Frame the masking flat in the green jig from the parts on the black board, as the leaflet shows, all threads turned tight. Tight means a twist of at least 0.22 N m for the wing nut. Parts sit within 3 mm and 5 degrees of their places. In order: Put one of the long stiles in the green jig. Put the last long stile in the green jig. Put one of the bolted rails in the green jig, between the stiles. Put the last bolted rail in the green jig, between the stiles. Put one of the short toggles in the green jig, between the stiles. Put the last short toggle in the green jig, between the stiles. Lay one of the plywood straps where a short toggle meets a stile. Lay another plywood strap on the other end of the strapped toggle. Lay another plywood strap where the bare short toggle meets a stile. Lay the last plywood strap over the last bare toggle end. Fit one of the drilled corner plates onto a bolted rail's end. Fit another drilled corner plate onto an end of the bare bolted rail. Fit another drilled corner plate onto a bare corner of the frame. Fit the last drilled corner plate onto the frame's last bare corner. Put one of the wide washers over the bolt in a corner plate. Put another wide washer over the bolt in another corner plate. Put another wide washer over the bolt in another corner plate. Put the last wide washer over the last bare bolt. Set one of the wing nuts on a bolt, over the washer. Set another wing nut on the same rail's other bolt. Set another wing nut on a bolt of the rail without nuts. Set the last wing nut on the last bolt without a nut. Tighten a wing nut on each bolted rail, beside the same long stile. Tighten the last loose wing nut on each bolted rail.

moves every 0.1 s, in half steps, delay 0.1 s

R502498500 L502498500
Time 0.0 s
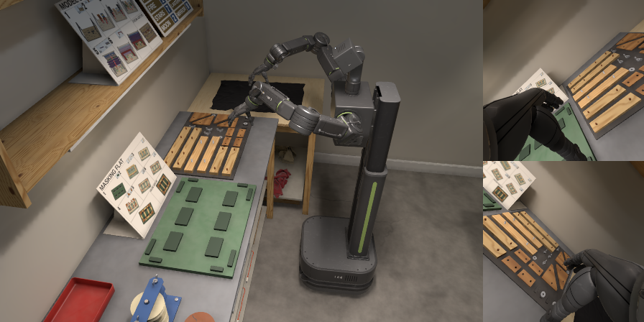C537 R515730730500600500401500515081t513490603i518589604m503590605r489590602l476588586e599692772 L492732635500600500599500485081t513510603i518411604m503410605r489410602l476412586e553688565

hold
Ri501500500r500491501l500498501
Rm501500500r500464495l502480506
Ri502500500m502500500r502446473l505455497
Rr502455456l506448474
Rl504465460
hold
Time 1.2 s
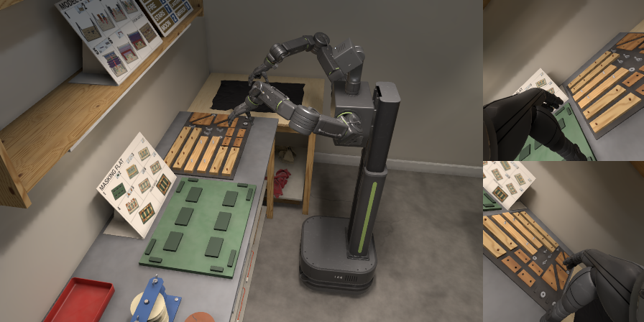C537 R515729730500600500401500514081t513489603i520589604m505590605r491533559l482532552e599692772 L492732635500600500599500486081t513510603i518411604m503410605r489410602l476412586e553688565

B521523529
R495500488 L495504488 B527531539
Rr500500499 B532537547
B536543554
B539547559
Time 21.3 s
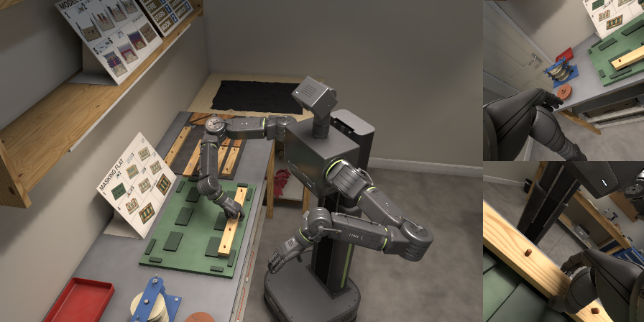C537 R482796546500600500598500481038t513513605i519564605m505564605r492534549l483532545e464730618 L527753452500600500597500522081t513510603i518411604m503410605r489410602l476412586e623727451

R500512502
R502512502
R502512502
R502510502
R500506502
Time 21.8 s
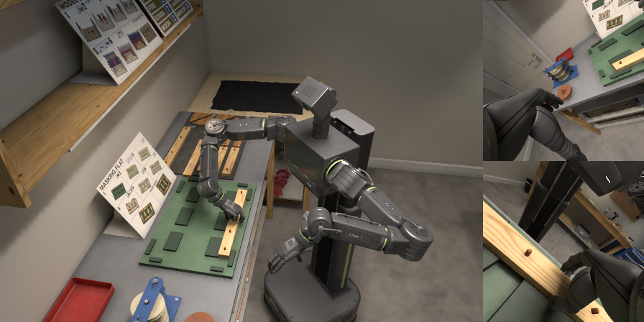C537 R482799546500600500598500481038t513513605i519564605m505564605r492534549l483532545e464731617 L527753452500600500597500522081t513510603i518411604m503410605r489410602l476412586e623727451

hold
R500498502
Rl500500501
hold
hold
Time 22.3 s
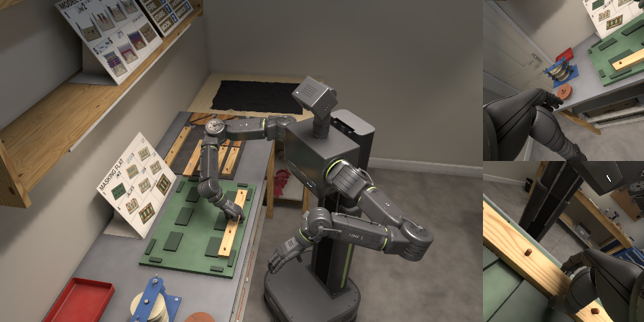C537 R482799546499600500598501481038t513513605i519564605m505564605r492534548l483532545e464732617 L527754452500600500597500522081t513510603i518411604m503410605r489410602l476412586e623727450

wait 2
Rt503533490i499483496m500484495
R500500502t501517497i499492499m500492498
Rt500499500i500501500m499500500
Rm500501500
Rt500498500i500501500m500501500
Rt500498500i500502500m500502500
Rt500497500i500503500m500503500
Rt500492500i500508500m500508500r500500502l500500501
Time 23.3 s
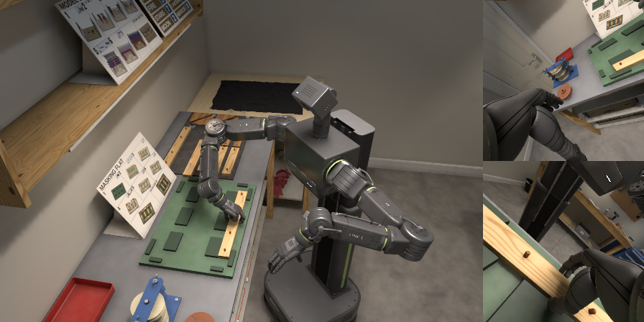C537 R482799546499600500598501481043t513511605i519566606m505566605r492534548l482532546e464732617 L527753452500600500597500522081t513510603i518411604m503410605r489410602l476412586e623727450

Ri500506500m500506500r500499503
Ri501503500m500503500r500499503
Rr500500505l500500501
R502486504l500500501
R502468504t500501500l500500501
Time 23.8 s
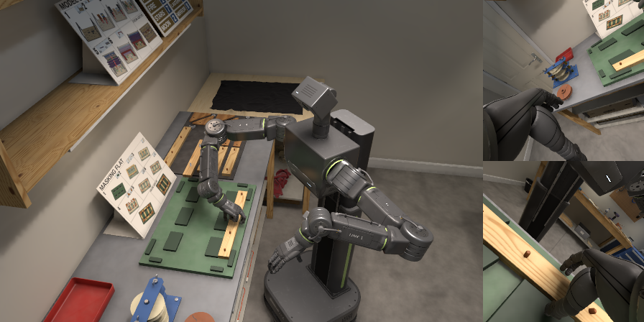C537 R482799546499600500598501481057t513503605i520572606m505572605r492533552l482532547e464732617 L527753452500600500597500522081t513510603i518411604m503410605r489410602l476412586e623727450

R497440510498504498500t500503500l501500501
R488414523498512498500l501500501
R473412551498528498500r500500501l500500501e510458579 Le498498500
R456432583500548500500l500500501e524462618
R443458608500564498500e538478643 Le498498498
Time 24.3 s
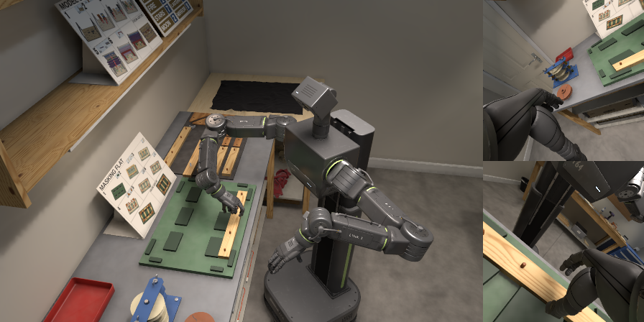C537 R480787549500600499597500475054t513506605i520572606m505572605r492534555l483532548e464727624 L527754452500600500597500522081t513510603i518411604m503410605r489410602l476412586e623727451

R436480623500572498500e553494651
R432492627500574498500l500501501e565504646
R432500627502574500500e574508633
R432500627502576500500e583508622
R432500627502576500500
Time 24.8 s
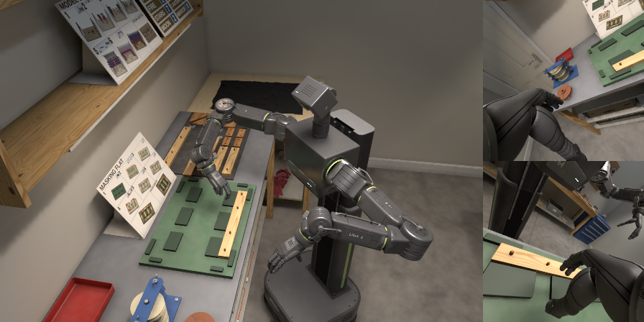C537 R467782572500600499574499433054t513506605i520572606m505572605r492534556l482533550e475724654 L527753452500600500597500522081t513510603i518411604m503410605r489410602l476412586e623727451

R432498627500576500500
R432500627500574500500
R432498627502574500500
R432500627502574500500
R432500625502576500500
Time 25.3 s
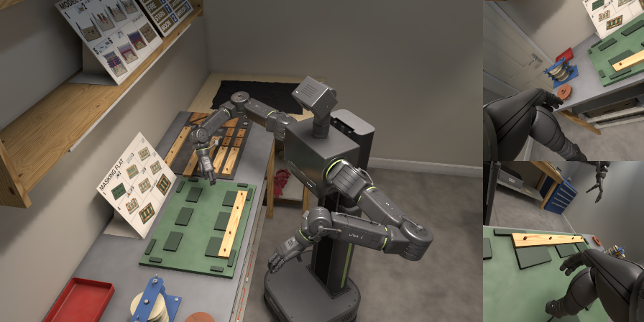C537 R453782598500600499529499404054t513506605i520572606m505572605r492534556l482533550e493727674 L527753452500600500597500522081t513510603i518411604m503410605r489410602l476412586e623727450

R432500625502576502500
R432498627502576502500
R432498627502576502500
R430498628500576502500
R430500626500576500500e531508513
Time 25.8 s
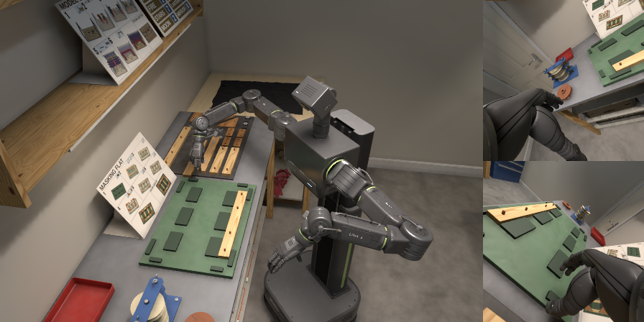C537 R439782624500600499476499403054t513506605i520572606m505572605r492534556l482533550e507729682 L527753452500600500597500522081t513510603i518411604m503410605r489410602l476412586e623727450

R430500626502576502500e521508508
R430498626502576502500
R432498625502576502500
R432498625502576502500
R432498625502576502500
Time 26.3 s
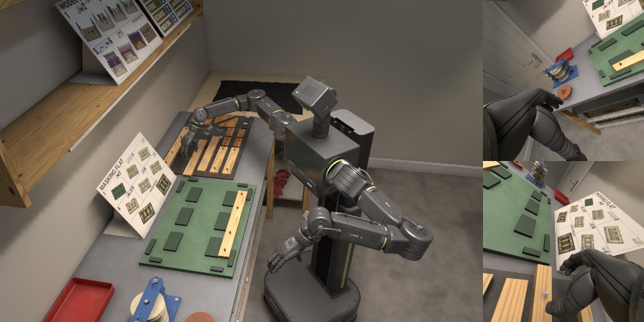C537 R425782650500600500429500429054t513506605i520572606m505572605r492534556l482533550e511730684 L527753452500600500597500522081t513510603i518411604m503410605r489410602l476412586e623727450

R430498624502576502500t500501500
R430498624502576502500
R430498624502576502500
R428500624502576502500
R430504622502574502500
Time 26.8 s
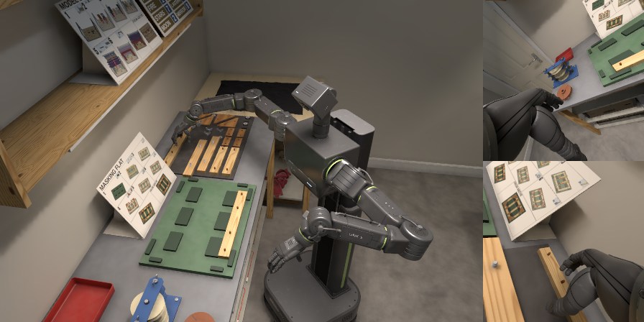C537 R411782676500600499403500475053t513506605i520572606m505572605r492534556l482533550e506728682 L527753452500600500597500522081t513510603i518411604m503410605r489410602l476412586e623727450

R438526605502564502500
R454554579504550502500
R471568549504532502500
R484562524
R493544509
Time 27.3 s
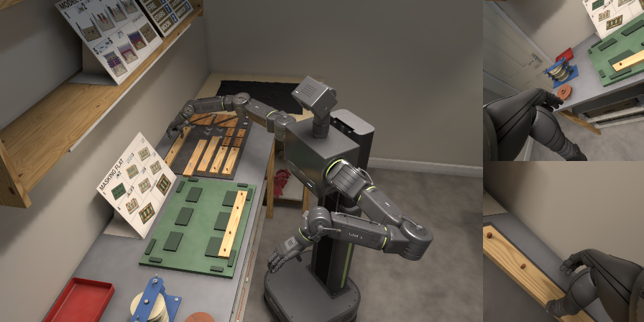C537 R400789696500600499401500517053t513507605i520572606m505572605r492534556l482533550e493730673 L527753452500600500597500522081t513510603i518411604m503410605r489410602l476412586e623727450

R498524500
hold
hold
hold
hold
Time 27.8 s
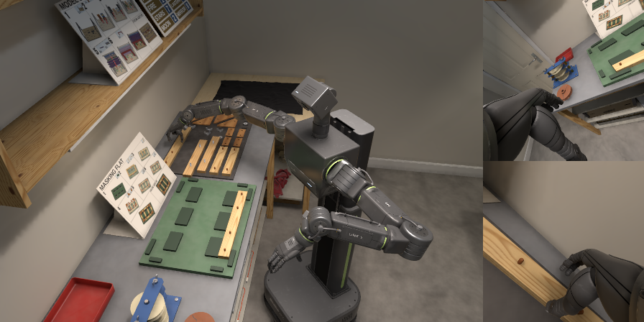C537 R399795697500600501402499520053t513507605i520572606m505572605r492534556l482533550e490732671 L527753453500600500597500522081t513510603i518411604m503410605r489410602l476412586e623727450

hold
hold
R504498496
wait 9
R502516500
R502534500
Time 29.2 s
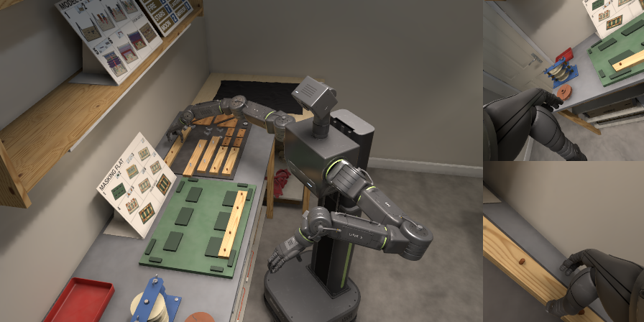C537 R399795697500600501402499520053t513507605i520572606m505572605r492534556l482533550e490732671 L527753453500600500597500522081t513510603i518411604m503410605r489410602l476412586e623727450

R504544500498502498500
R502542500
R502528500
hold
hold
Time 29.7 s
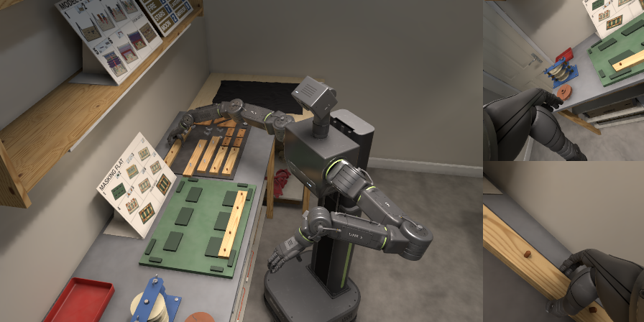C537 R399802697500600499402501520053t513507605i520572606m505572605r492534556l482533550e487735668 L527753453500600500597500522081t513510603i518411604m503410605r489410602l476412586e623727450

hold
hold
Rt500505500i500496500m500495500
hold
Rm500495500
Rt500504500i500496500m500495500
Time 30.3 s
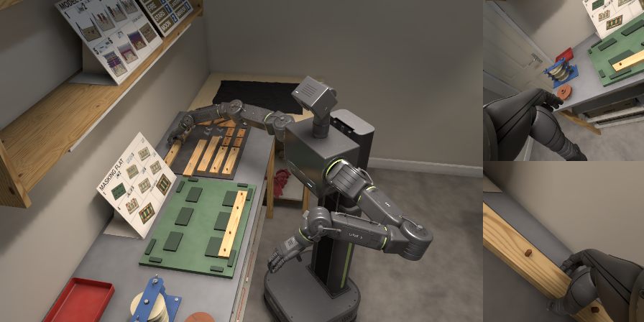C537 R399803697500600500402501520047t513510605i520569606m505569605r492534556l482533550e487736668 L527753453500600500597500522081t513510603i518411604m503410605r489410602l476412586e623727450

Rt500504500i500495500m500495500
Rm500499500
Rt500499500
Rt500512498i499494499m500493498r500500499l500500499
Rt501525494i499488498m500486496r500500497l500500498
Rt503535489i498483496m500482494
Rl501500498
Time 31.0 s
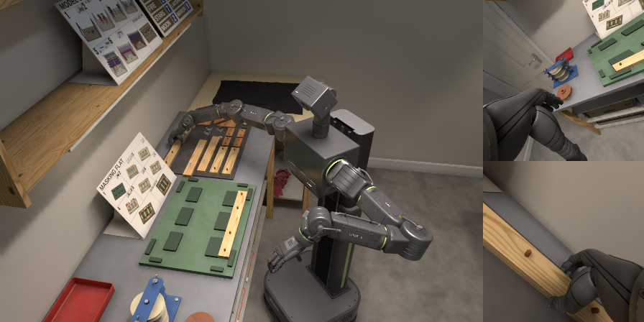C537 R399803697500600500402501520039t513513604i520565606m505565605r492534554l482533549e487736668 L527753453500600500597500522081t513510603i518411604m503410605r489410602l476412586e623727450

Rt503535489i498482496m499482494r500500498l501501498
Rr500500498
Rr500500498l500500498
hold
Rm500482494r500500498l500500498
hold
hold
Rr499500498l501498501
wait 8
R504478500
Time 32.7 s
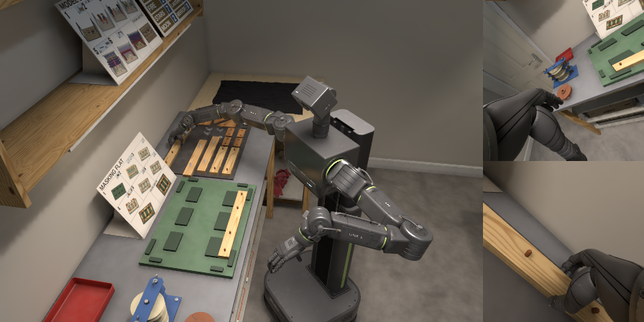C537 R399803697500600500402501520038t513514605i520564605m505564605r491534548l483532545e487736668 L527753453500600500597500522081t513510603i518411604m503410605r489410602l476412586e623727450

R504456500
R508420499
R518394494
R549394483
R581412470
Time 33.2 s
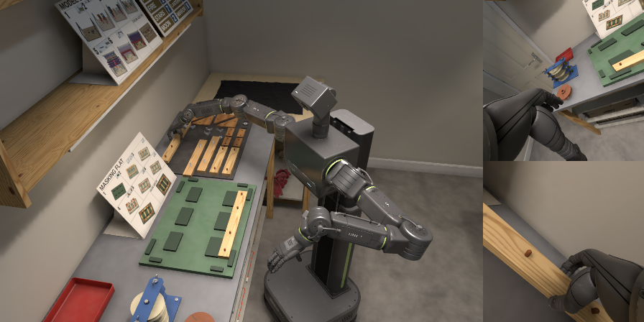C537 R400791696501600500402501520038t513514605i520564605m505564605r491534548l483532545e491731672 L527753453500600500597500522081t513510603i518411604m503410605r489410602l476412586e623727450

R612442459
R630468453
R637484448e638496552
R639494448e635496541
R639496446e630496529
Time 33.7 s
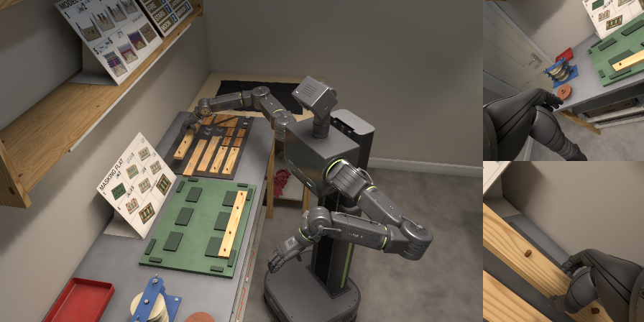C537 R422782688500600501402499521038t513514605i520564605m505564605r491534548l483532545e517727686 L527753453500600500597500522081t513510603i518411604m503410605r489410602l476412586e623727450

R639498446e626494517
R641498446e628496509
R641500446
R637500442
R628500435
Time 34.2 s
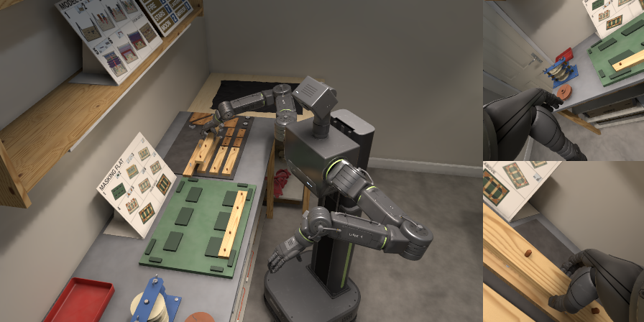C537 R450781677499600501402499521038t513513605i520564605m505564605r491534548l483532545e543727690 L527753453500600500597500522081t513510603i518411604m503410605r489410602l476412586e622727450

R592500412e561500490
R547500389e506508501
R499500371e438516506
R465500367e389516511
R446500367e358516506
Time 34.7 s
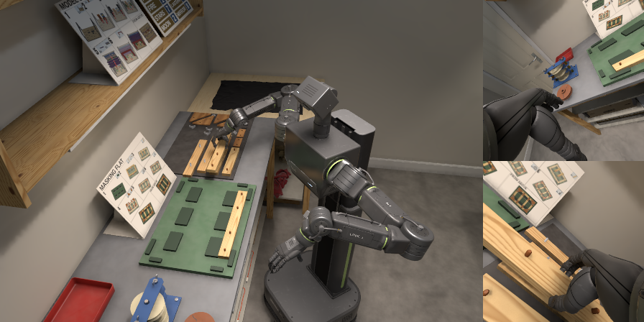C537 R463781657500600500402500521038t513513605i520564605m505564605r491534548l483532545e553727689 L528753452500600500597500522081t513510603i518411604m503410605r489410602l476412586e623727450

R438498367
R437498370
R437498370
R439498369
R438498367
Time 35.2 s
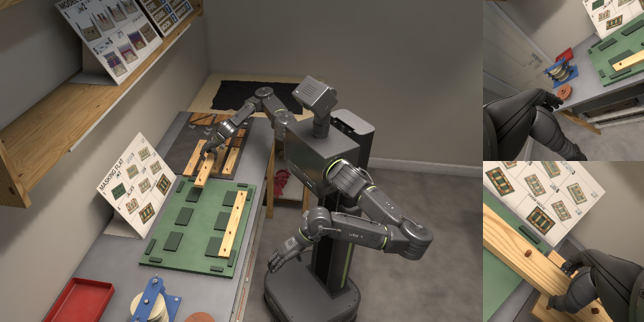C537 R450782631501600500402501521038t513513605i520564605m505564605r491534548l483532545e522729688 L527753452500600500597500522081t513510603i518411604m503410605r489410602l476412586e623727450

R439498369
R439498369
R439496369e371484398 Le500502500
R439496369e382476387
R439496369e393464380
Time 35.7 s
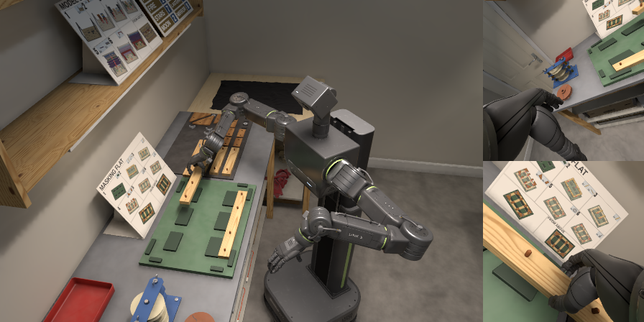C537 R437782604501600500402501521038t513513605i520564605m505564605r491534548l483532545e491727672 L527753452500600500597500522081t513510603i518411604m503410605r489410602l476412586e623727450

R439496371e407448371
R439496371e420440363
R437494374e434450362
R435496374e446470361
R437504378e456492362
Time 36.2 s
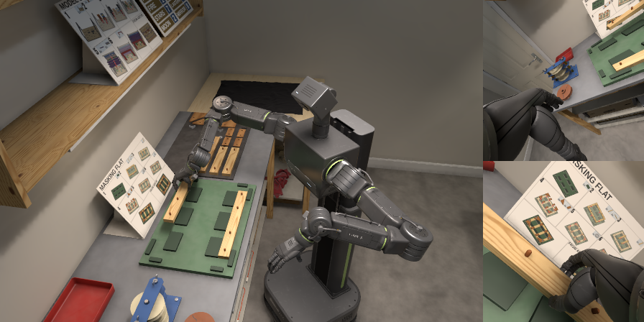C537 R423782577501600500402501521038t513513605i520564605m505564605r491534548l483532545e471718645 L527753452500600500597500522081t513510603i518411604m503410605r489410602l476412586e623728450

R449530397e468512381
R462556423
R479564456
R490556483
R498534498
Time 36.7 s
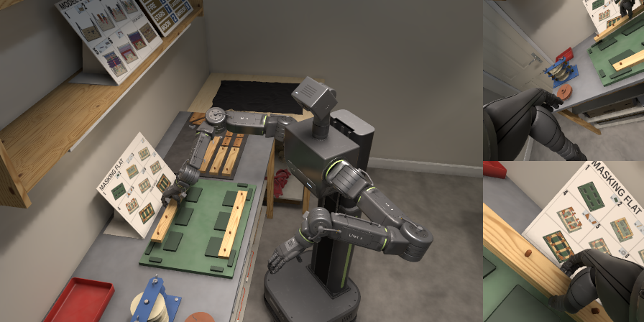C537 R414790559501600500402501521038t513513605i520564605m505564605r491534548l483532545e464720622 L527754452500600500597500522081t513510603i518411604m503410605r489410602l476412586e623728450

R500516504
hold
hold
hold
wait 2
R500498504
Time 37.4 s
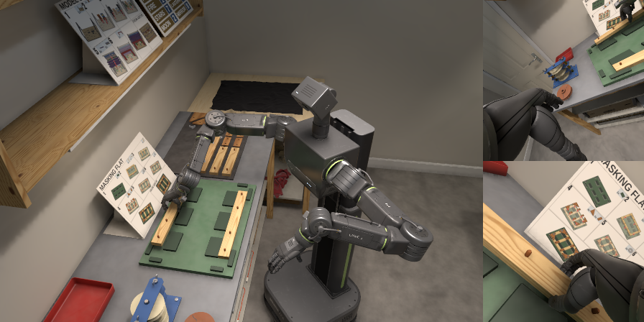C537 R414794559500600500402500520038t513513605i520564605m505564605r491534548l483532545e464723621 L527753452500600500597500522081t513510603i518411604m503410605r489410602l476412586e623728450

R501498506
hold
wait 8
R500500502
R500502502
R500506500
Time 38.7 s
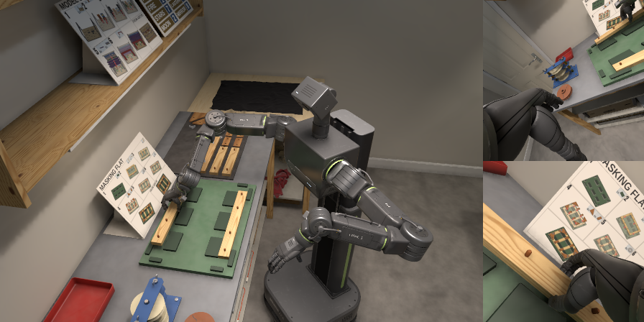C537 R414794560500600500402500520038t513513605i520564605m505564605r491534548l483532545e464723622 L527753452500600500597500522081t513510603i518411604m503410605r489410602l476412586e623728450

R500510500
R500512502
R502514502
R502514502
R502514502
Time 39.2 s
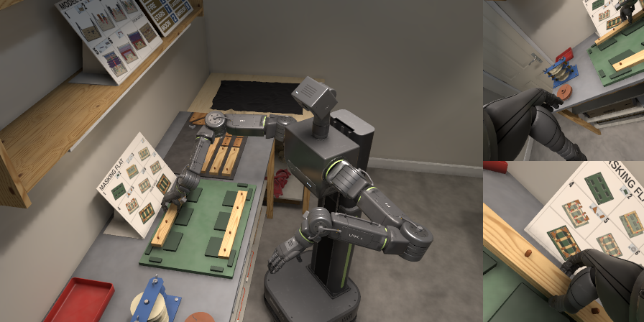C537 R414796559500600500402500520038t513513605i520564605m505564605r491534548l483532545e464724621 L527753452500600500597500522081t513510603i518411604m503410605r489410602l476412586e623728450

R502512502
R502512502
R502508502
hold
hold
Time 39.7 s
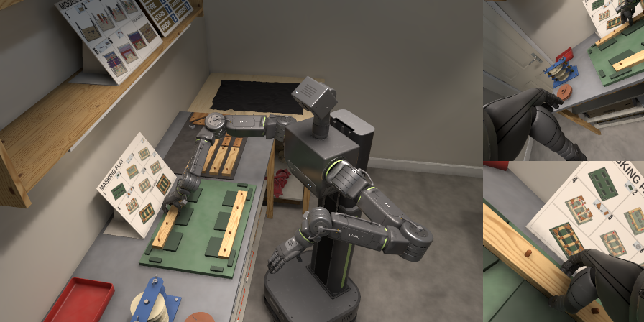C537 R414799559500600500402500520038t513513605i520564605m505564605r491534548l483532545e464725620 L527753452500600500597500522081t513510603i518411604m503410605r489410602l476412586e623728450

hold
R500504502500498500500t502522495i499489498m500489497
Rt500504500i500498500m500498500
Rt500499500i500501500m500501500
R502504504500500500500t500498500i500501500m500501500
Rt500498500i500502500m500502500
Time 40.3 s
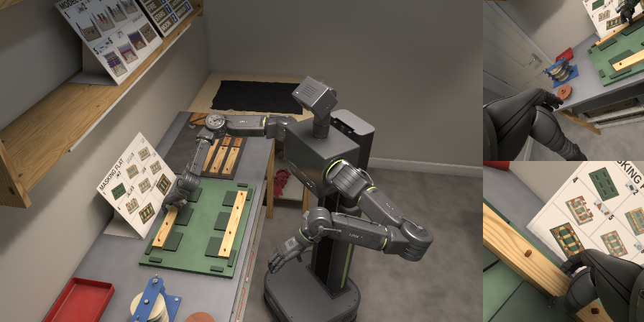C537 R414799559501600499402501520041t513512605i520566606m505566606r491534548l483532545e464726620 L527753452500600500597500522081t513510603i518411604m503410605r489410602l476412586e623728450

Rt500497500i500502500m500502500
Rt500491500i500507500m500507500r500500502l500500501
Rt500490500
Ri500504500m500504500r500501504l500501503
Rr500500503
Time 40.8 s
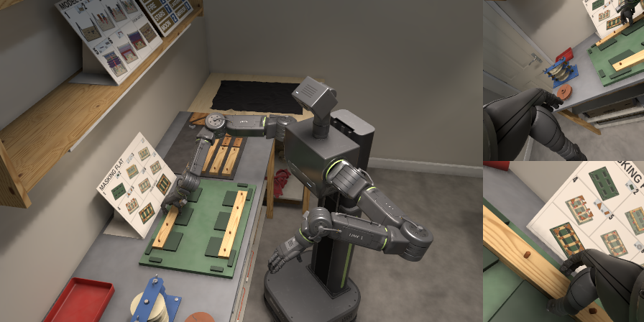C537 R414799559501600499402501520053t513507605i520573606m505573606r491534550l482532546e464726621 L527753452500600500597500522081t513510603i518411604m503410605r489410602l476412586e623728450

R502496502r500499503l500500502
R502478502r500499502l500500501
R503452506r500500502l500500501e503470510
R504420516500500502500t500503500
R506408538t500504500l500500501
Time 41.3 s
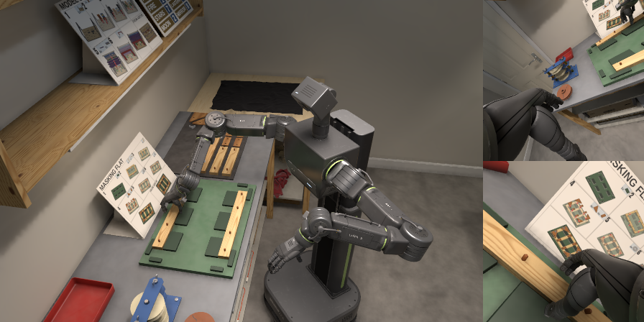C537 R414795560501600499402501520058t513502605i520573606m505573606r492533554l482532549e464724621 L527754452500600500597500522081t513510603i518411604m503410605r489410602l476412586e623728450

R511420573502500502500r500500501
R515444607
R515470629e536488617
R516488639e544500620
R518496643e554508621
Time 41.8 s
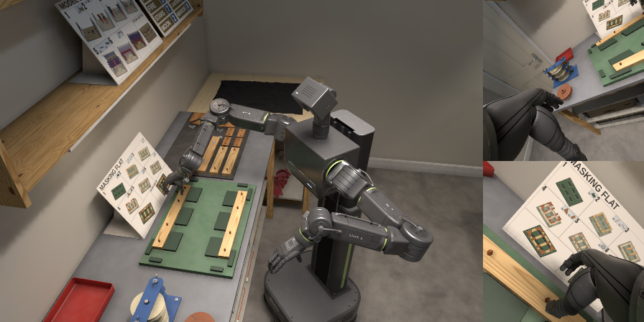C537 R416782577499600500402499520054t513506605i520573606m505573606r492533555l482532550e468717638 L527753452500600500597500522081t513510603i518411604m503410605r489410602l476412586e623728450

R520500643e562518616
R520500643e572522613
R518500641
R518500641
R518500641
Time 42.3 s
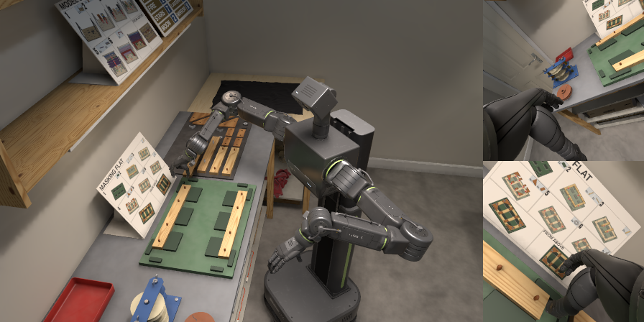C537 R419782606499600500402499519054t513506605i520573606m505573606r492533555l482532550e482720662 L527753452500600500597500522081t513510603i518411604m503410605r489410602l476412586e623728450

R518500641
R520500641
R520500639
R520500641
R518498639
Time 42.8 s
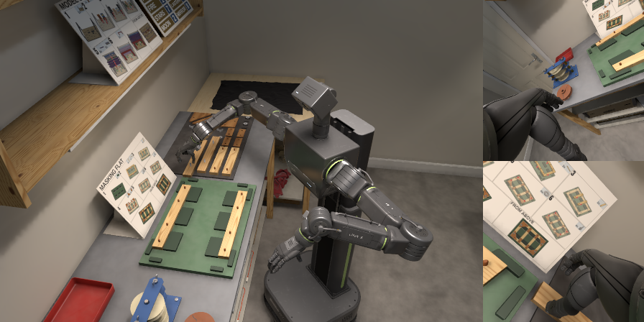C537 R423782634500600500402500519054t513506605i520573606m505573606r492533555l482532550e501730679 L527753452500600500597500522081t513510603i518411604m503410605r489410602l476412586e623728450

R518500641
R518500641e581538526
R520502641
R520506639500500500500
R519522625
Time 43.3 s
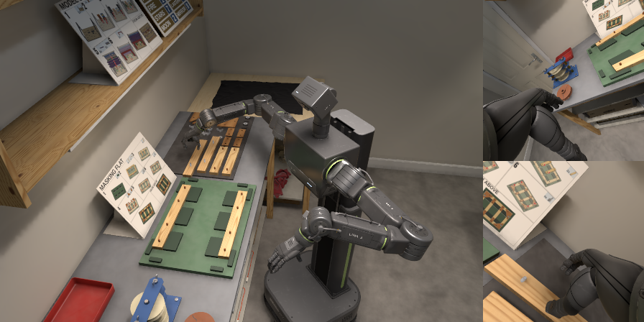C537 R426782663500600500402500519054t513506605i520573606m505573606r492533555l482532550e519737686 L527753452500600500597500522081t513510603i518411604m503410605r489410602l476412586e623727450

R514548597
R508566563
R505566532e506510499
R503548514
R502526504
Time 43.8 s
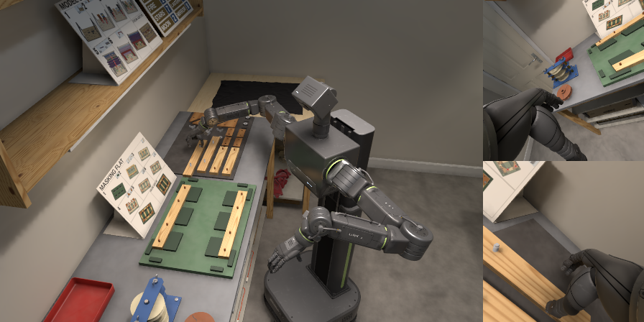C537 R428792679500600500402500519054t513506605i520573606m505573606r492533555l482532550e525739687 L527753453500600500597500522081t513510603i518411604m503410605r489410602l476412586e623727450

hold
hold
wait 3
R502500498
hold
hold
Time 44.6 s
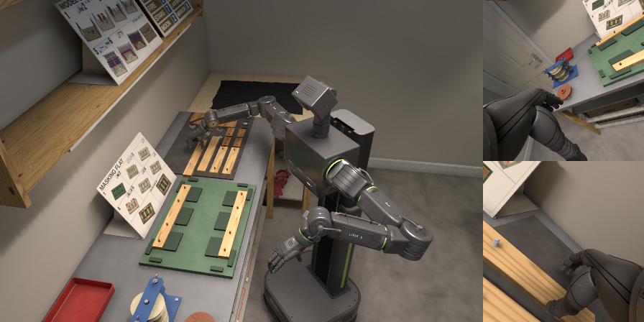C537 R428795679500600500402500519054t513506605i520573606m505573606r492533555l482532550e525740687 L527753452500600500597500522081t513510603i518411604m503410605r489410602l476412586e622727450

R502498498
hold
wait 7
R503496490
R502494476
R498494460500498500500
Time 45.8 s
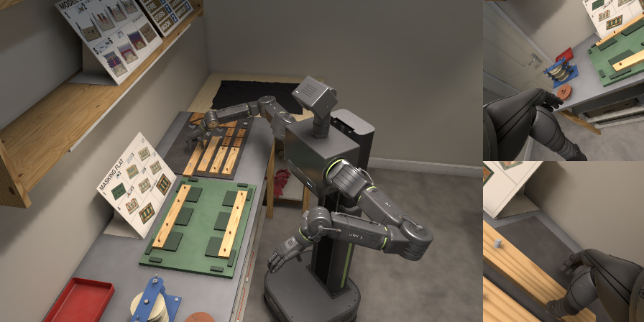C537 R428795678500600500402500519054t513506605i520573606m505573606r492533555l482532550e525740687 L527753452500600500597500522081t513510603i518411604m503410605r489410602l476412586e622727450

R497494452
R498498458
R499504472
R500506484
hold
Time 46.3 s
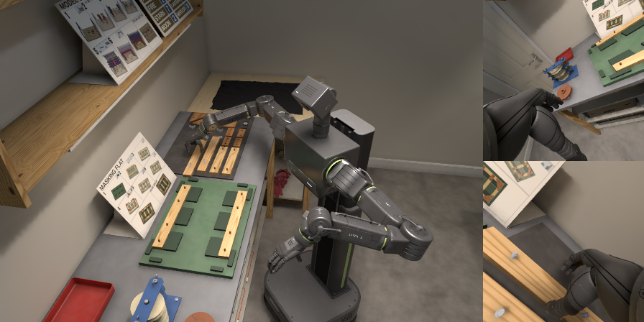C537 R428794670500600500402500519054t513506605i520573606m505573606r492533555l482532550e523739687 L527753452500600500597500522081t513510603i518411604m503410605r489410602l476412586e622727450

R502500498
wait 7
R502508500
R502520500
R502534500
R502540502
